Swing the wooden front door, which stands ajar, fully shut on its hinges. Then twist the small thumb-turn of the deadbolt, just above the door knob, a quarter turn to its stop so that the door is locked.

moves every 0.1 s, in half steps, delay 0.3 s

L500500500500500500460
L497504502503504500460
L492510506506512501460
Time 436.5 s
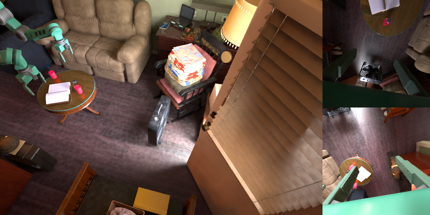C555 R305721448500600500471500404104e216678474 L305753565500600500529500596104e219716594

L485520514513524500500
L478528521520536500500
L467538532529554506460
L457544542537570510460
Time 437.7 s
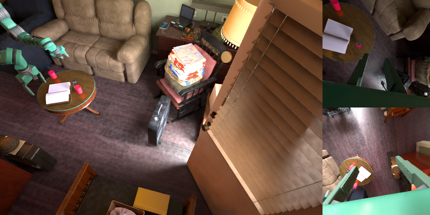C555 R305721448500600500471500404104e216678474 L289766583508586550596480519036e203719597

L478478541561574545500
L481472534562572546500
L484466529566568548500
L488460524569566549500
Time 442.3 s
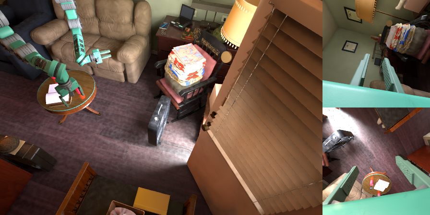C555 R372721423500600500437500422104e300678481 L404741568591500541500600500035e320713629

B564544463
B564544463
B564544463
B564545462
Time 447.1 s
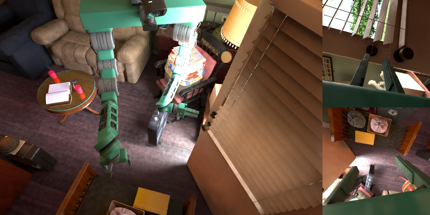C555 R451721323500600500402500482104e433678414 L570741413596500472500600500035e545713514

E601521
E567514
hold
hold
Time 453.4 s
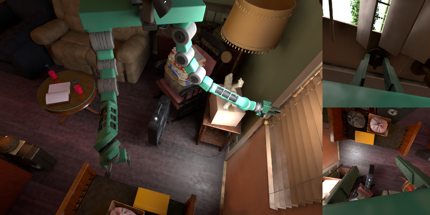C555 R451721323500600500402500482104e433678414 L709738418596500471500600500033e568715480

hold
hold
hold
L503496495500500500490
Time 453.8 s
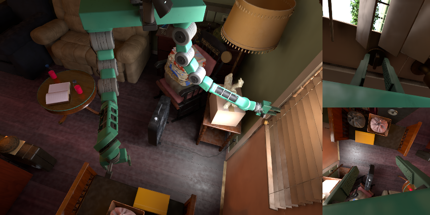C555 R451721323500600500402500482104e433678414 L709738418596500471500600500034e568715480

L500496494500500500490
L500496494500500500490
hold
L500500500500500500472
hold
L500500500
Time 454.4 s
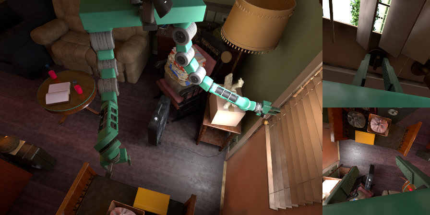C555 R451721323500600500402500482104e433678414 L709738417596500471500600500028e568715480

L502500499496500501500
L502500499479500506500
L502498499456500513500
L500498500427500521500
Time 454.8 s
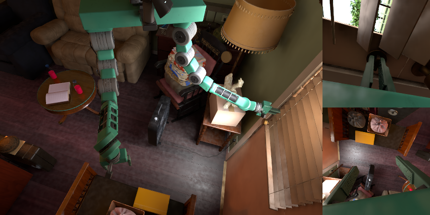C555 R451721323500600500402500482104e433678414 L709738417596500471500600500010e568715480

L500498500406500528500
L500498500391500532500
L500498500385500534500
L500498500389500533500
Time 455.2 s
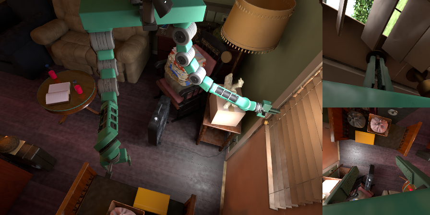C555 R451721323500600500402500482104e433678414 L709738417596500471492596474008e568716480

L500498500396500531500
L500498500416500525500
L502498499437500519500
L502498499458500512500
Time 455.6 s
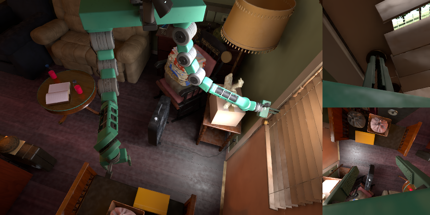C555 R451721323500600500402500482104e433678414 L709738417596500471475551418008e567718480

L502498499473500508500
L500498500487500504500
L500498500494500502500
hold
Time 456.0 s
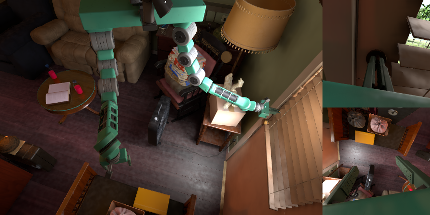C555 R451721323500600500402500482104e433678414 L709738417596500471471505404008e567718480

hold
L500498500498500501510
hold
hold
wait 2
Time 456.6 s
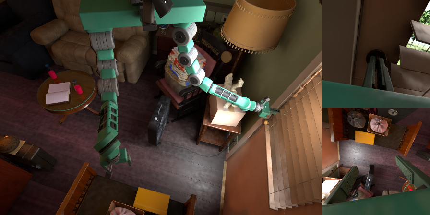C555 R451721323500600500402500482104e433678414 L709738417596500471471500404008e567718480

L500504500
L498502501
L487500504
L471500508
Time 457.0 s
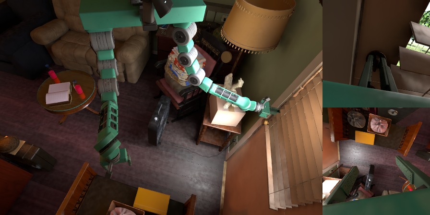C555 R451721323500600500402500482104e433678414 L709738417596500471471499404018e567718480

L448502515
L427502521500500500540
L410500527500500500540
L402500529500500500540
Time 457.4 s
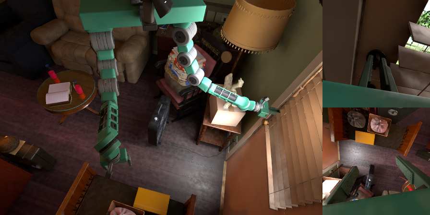C555 R451721323500600500402500482104e433678414 L707738418596500471471499404018e565719481

L408498527499500498540
L421498523499500498540
L444496516499500498540
L465498510500500500540
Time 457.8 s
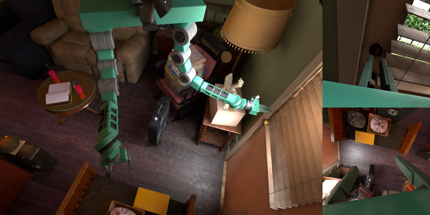C555 R451721323500600500402500482104e433678414 L691738423596501471471499404018e550723489

L483500505500500500538
hold
hold
hold
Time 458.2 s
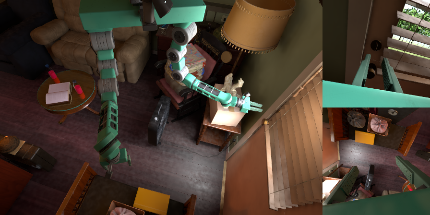C555 R451721323500600500402500482104e433678414 L679738426596500471471499404035e539724495

hold
hold
hold
hold
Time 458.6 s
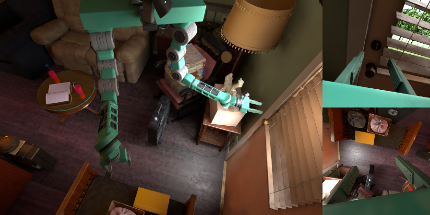C555 R451721323500600500402500482104e433678414 L678738426596500471471499404064e538724496

hold
hold
hold
hold
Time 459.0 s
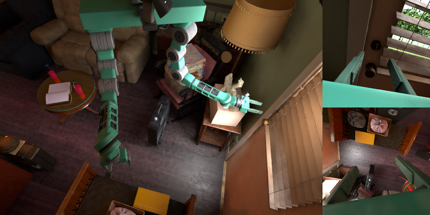C555 R451721323500600500402500482104e433678414 L678738426596500471471499404064e538724496

hold
hold
hold
hold
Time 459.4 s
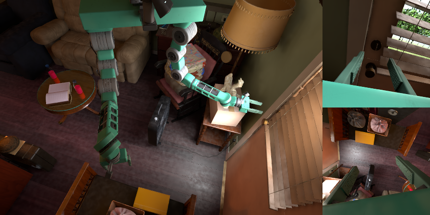C555 R451721323500600500402500482104e433678414 L678738426596500471471499404064e539724496

done
